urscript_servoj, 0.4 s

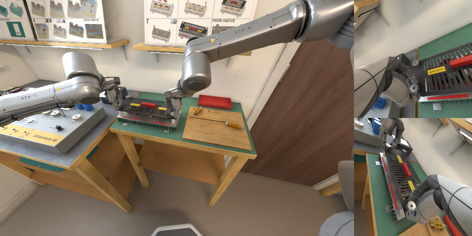R joints 119 54 -102 113 -98 49 -114, 547 -28 97, 0 0 -100, 91 42 0, 19, tips 16 33 134, 26 69 136, 6 68 135, -11 46 61. L joints 69 69 -55 127 59 -87 76, 631 235 98, 0 0 -100, -100 -9 0, 19, tips 16 -34 134, 26 -68 135, 7 -70 135, -11 -45 61. Torso joints 564. Base. Head -5 41. Camera 141 -9 421, 75 -6 -65, -8 -100 0
servoj([2.0703, 0.9419, -1.7816, 1.9643, -1.7037, 0.8586, -1.9925]) # right
rq_move(209) # right
set_thumb([0.016, 0.033, 0.134]) # right
set_index([0.026, 0.069, 0.136]) # right
set_middle([0.006, 0.068, 0.135]) # right
set_ring([-0.011, 0.046, 0.061]) # right
servoj([1.2012, 1.1964, -0.9515, 2.2084, 1.0359, -1.5226, 1.3333]) # left
rq_move(208) # left
set_thumb([0.016, -0.034, 0.134]) # left
set_index([0.026, -0.068, 0.135]) # left
set_middle([0.007, -0.070, 0.135]) # left
set_ring([-0.011, -0.045, 0.061]) # left
set_torso([0.564])
set_base([0.000, 0.000, 0.0000])
set_head([-0.0825, 0.7078])

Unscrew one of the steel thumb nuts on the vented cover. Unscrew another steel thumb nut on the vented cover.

servoj([2.1978, 0.7408, -1.8487, 1.8973, -1.6486, 1.2193, -1.2847]) # right
rq_move(197) # right
set_thumb([0.016, 0.031, 0.134]) # right
set_index([0.026, 0.072, 0.136]) # right
set_middle([0.006, 0.072, 0.135]) # right
set_ring([-0.011, 0.045, 0.061]) # right
servoj([1.1486, 1.2811, -0.8559, 2.0993, 1.3908, -1.1615, 0.5186]) # left
rq_move(197) # left
set_thumb([0.016, -0.031, 0.134]) # left
set_index([0.026, -0.072, 0.136]) # left
set_middle([0.007, -0.073, 0.136]) # left
set_ring([-0.011, -0.045, 0.062]) # left
set_torso([0.563])
set_base([0.000, 0.000, -0.0010])
